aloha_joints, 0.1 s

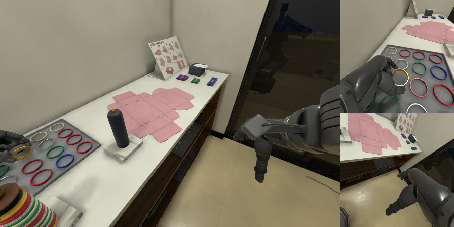R joints 98 55 -53 139 78 -107 74, 391 -193 978, 0 0 -100, 100 0 0, 96, tips 15 -12 123, 21 106 124, 4 106 125, -13 107 122, -28 104 102. L joints 70 79 -60 57 131 -67 -22, 506 561 843, 0 -58 -82, -100 -1 1, 37, tips 15 -11 124, 15 -82 125, 6 -44 69, -10 -41 61, -22 -40 56. Torso joints 172. Base. Camera 176 2 1266, 80 -1 -60, 0 -100 0
[1.224, 1.387, -1.043, 0.991, 2.285, -1.169, -0.385, 0.38, 0.015, -0.011, 0.124, 0.015, -0.082, 0.125, 0.006, -0.044, 0.069, -0.010, -0.041, 0.061, -0.022, -0.040, 0.056, 1.713, 0.968, -0.930, 2.420, 1.360, -1.876, 1.300, 1.00, 0.015, -0.012, 0.123, 0.021, 0.106, 0.124, 0.004, 0.106, 0.125, -0.013, 0.107, 0.122, -0.028, 0.104, 0.102, 0.172, 0.000, 0.000, 0.000]

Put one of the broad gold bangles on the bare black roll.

[1.277, 1.409, -1.021, 1.130, 2.222, -1.172, -0.250, 0.23, 0.015, -0.016, 0.124, 0.015, -0.079, 0.125, 0.006, -0.043, 0.070, -0.010, -0.040, 0.062, -0.021, -0.040, 0.056, 1.712, 0.968, -0.930, 2.420, 1.359, -1.875, 1.299, 1.00, 0.015, -0.012, 0.123, 0.021, 0.106, 0.124, 0.004, 0.106, 0.125, -0.013, 0.107, 0.122, -0.028, 0.104, 0.102, 0.172, 0.000, 0.000, 0.000]
